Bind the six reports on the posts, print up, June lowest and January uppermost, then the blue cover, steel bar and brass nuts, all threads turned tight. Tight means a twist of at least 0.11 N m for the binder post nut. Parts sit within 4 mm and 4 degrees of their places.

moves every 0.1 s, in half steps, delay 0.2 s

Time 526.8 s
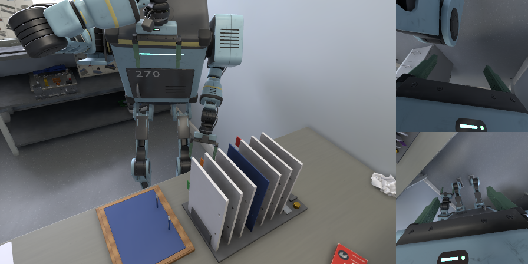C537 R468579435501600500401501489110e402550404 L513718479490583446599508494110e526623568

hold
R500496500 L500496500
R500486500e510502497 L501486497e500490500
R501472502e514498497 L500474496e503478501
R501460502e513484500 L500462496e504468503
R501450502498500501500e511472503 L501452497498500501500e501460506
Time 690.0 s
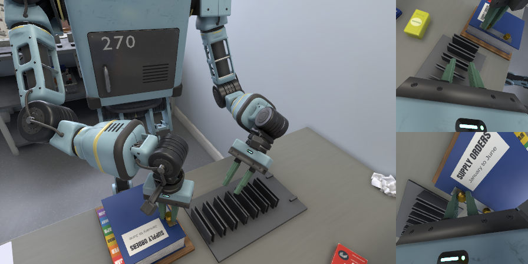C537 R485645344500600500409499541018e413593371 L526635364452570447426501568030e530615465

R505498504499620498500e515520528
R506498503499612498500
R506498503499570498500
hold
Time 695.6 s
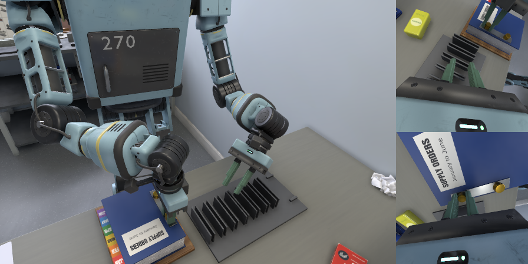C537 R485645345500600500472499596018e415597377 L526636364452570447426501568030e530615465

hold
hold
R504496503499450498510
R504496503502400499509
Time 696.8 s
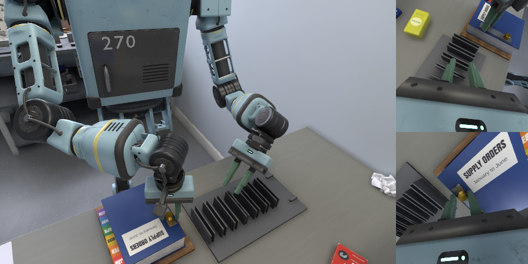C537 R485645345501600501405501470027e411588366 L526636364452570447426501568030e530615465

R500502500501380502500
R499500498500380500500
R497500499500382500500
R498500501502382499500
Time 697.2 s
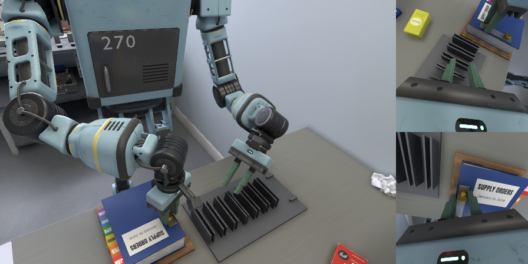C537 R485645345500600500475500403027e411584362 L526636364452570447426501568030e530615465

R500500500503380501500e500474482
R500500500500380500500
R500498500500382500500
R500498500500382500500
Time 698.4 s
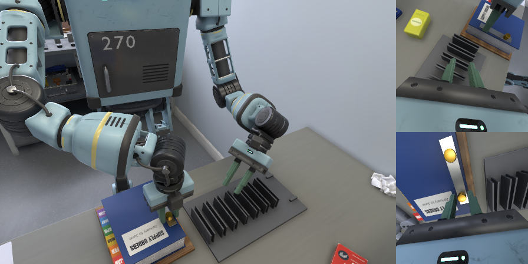C537 R485645345500600500575500566019e412571355 L526636364452570447426501568030e530615465

R500498500500612500500
R500498500500618500500e498512505
R500498500500620500500
R500498500498620501500
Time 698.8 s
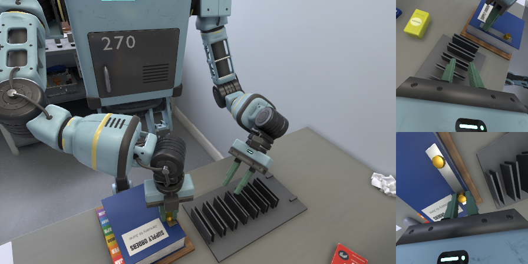C537 R485645345500600501600500503018e411574356 L526636364452570447426501568030e530615465

R500498500498620501500
R500498500498618501500
R501498502500620500500e498516510
R501498502499620498500
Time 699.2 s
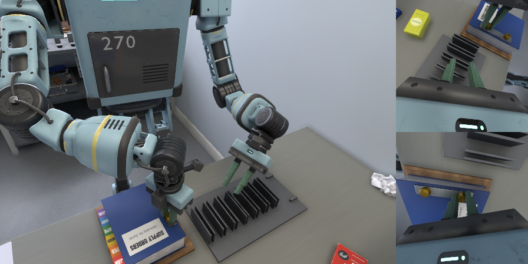C537 R485645345500600501565501424018e411578359 L526636364452570447426501568030e530615465

R501498502499620498500
R501498502500618500500
R501498502500618500500e503518514
R501498502500618500500
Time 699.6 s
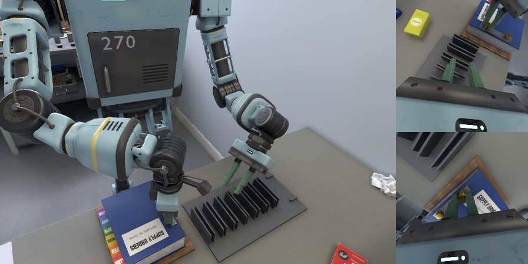C537 R485645345500600501470501405018e411583362 L526636364452570447426501568030e530615465

R501498502500620500500
R502498504500620500500
R502496504500620500500e505520518
R504496503500620500500
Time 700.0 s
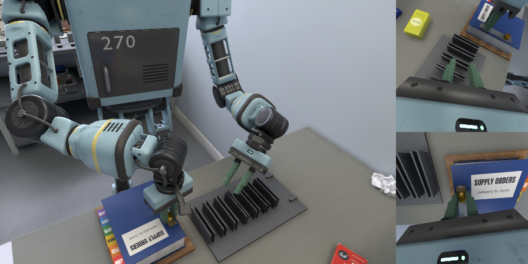C537 R485645345500600501411500454018e411588366 L526636364452570447426501568030e530615465

R504496503497618499500
R504496503497618499500
R504496503499620498500e510520524
R504496503499618498500
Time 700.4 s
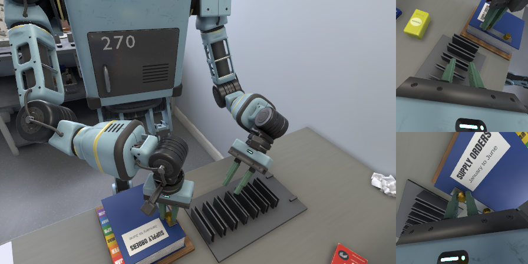C537 R485645345500600500409500541018e413593371 L526636364452570447426501568030e530615465

R504496503499618498500
R504496503499610498500
R505496502499570498500
hold
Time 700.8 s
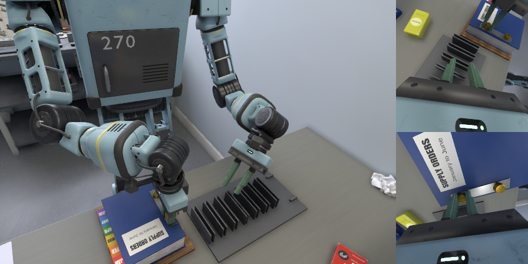C537 R485645345499600500472500596018e416597377 L526636364452570447426501568030e530615465

R505496502499504498500
hold
hold
R505496502502448499510e492488480
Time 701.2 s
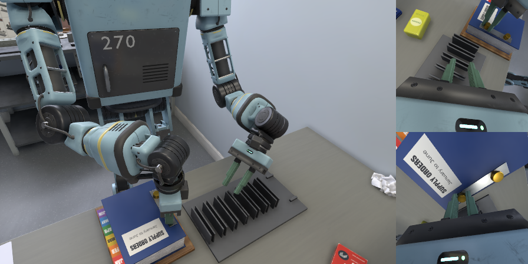C537 R485645345499600500484500599018e416598378 L526636364452570447426501568030e530615465

R504496503502398499509
R504496503500380500500
R500500500500380500500
R497502499502380499500e486474469
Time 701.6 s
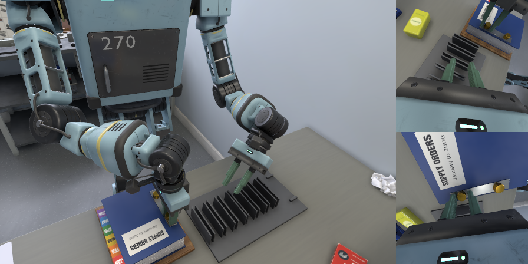C537 R485645345500600500432500573027e414595373 L526636364452570447426501568030e530615465

R499502498502380499500
R499500498500380500500
R500500500500380500500
R500500500503382501500
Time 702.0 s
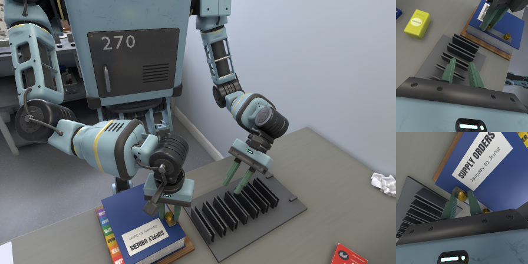C537 R485645345500600500400500491027e412589367 L526636364452570447426501568030e530615465

R500500500503382501500
R500500500500382500500e495474478
R499500498500380500500
R497498499500380500500
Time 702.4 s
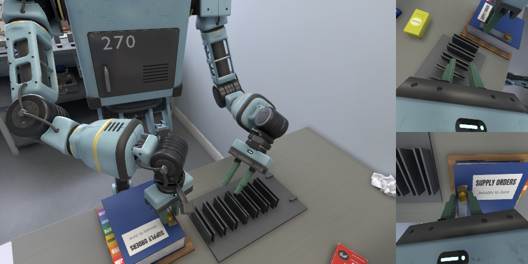C537 R485645345500600500444500417027e411584363 L526636364452570447426501568030e530615465

R500498500502382499500
R500500500503382501500
R500500500500380500500
R500500500500380500500
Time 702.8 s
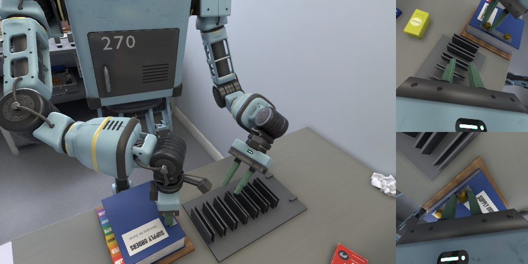C537 R485645345500600501540501408027e411580360 L526636364452570447426501568030e530615465

R499500498500380500500e502474486
R499500498500382500500
R500500500500382500500
R500500500501380502500
